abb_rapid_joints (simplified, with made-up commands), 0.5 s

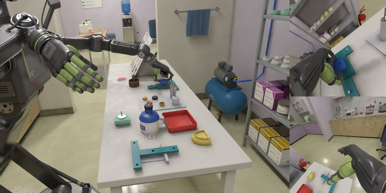R joints 92 80 -61 142 54 -106 141, 418 -344 328, 73 18 -66, 24 -97 0, 96, tips 15 -12 123, 21 106 124, 4 106 125, -13 107 122, -28 104 102. L joints 76 43 -85 63 62 -47 34, 668 339 34, 2 1 -100, -100 -9 -2, 26, tips 16 -19 107, 16 -75 107, 6 -45 63, -10 -43 56, -22 -42 51. Torso joints 436. Base. Camera 540 -893 497, 1 91 -41, 100 -3 -6
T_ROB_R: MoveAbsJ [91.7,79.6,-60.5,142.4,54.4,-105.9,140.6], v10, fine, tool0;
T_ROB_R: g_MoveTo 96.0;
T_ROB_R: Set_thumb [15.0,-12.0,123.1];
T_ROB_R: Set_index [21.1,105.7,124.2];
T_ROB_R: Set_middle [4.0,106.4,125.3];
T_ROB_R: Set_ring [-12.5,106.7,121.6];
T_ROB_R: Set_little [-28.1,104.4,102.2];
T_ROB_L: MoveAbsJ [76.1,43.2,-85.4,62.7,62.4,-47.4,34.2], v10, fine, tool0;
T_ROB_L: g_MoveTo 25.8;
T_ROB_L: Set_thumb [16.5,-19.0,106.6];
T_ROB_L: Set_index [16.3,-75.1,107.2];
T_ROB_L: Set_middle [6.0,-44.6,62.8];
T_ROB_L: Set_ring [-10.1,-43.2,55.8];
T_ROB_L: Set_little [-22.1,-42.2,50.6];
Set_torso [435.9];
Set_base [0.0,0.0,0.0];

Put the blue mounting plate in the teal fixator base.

T_ROB_R: Set_thumb [14.9,-12.0,123.1];
T_ROB_R: Set_index [21.1,105.6,124.2];
T_ROB_R: Set_ring [-12.6,106.7,121.6];
T_ROB_L: MoveAbsJ [74.8,42.9,-85.4,62.3,61.3,-46.1,34.9], v30, fine, tool0;
T_ROB_L: g_MoveTo 10.3;
T_ROB_L: Set_thumb [16.2,-25.4,104.7];
T_ROB_L: Set_index [17.1,-68.9,105.6];
T_ROB_L: Set_middle [6.0,-44.6,62.7];
T_ROB_L: Set_ring [-10.2,-43.4,55.7];
T_ROB_L: Set_little [-21.7,-42.2,50.5];
